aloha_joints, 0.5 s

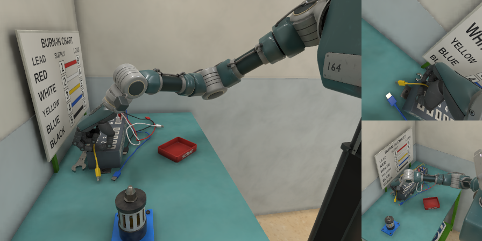R joints 43 32 -44 85 30 -69 32, 654 -164 882, 0 -2 -100, 100 4 0, 7, tips 17 31 107, 18 63 108, 7 44 74, -10 41 65, -22 39 59. Torso joints 740. Base. Camera 516 367 1194, -17 -91 -39, -98 17 4
[0.757, 0.565, -0.762, 1.485, 0.518, -1.204, 0.567, 0.07, 0.017, 0.031, 0.107, 0.018, 0.063, 0.108, 0.007, 0.044, 0.074, -0.010, 0.041, 0.065, -0.022, 0.039, 0.059, 0.740, 0.000, 0.000, 0.000]

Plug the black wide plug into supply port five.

[0.782, 0.578, -0.768, 1.510, 0.538, -1.236, 0.575, 0.07, 0.017, 0.031, 0.107, 0.018, 0.063, 0.108, 0.007, 0.044, 0.074, -0.010, 0.041, 0.065, -0.021, 0.039, 0.060, 0.740, 0.000, 0.000, 0.000]
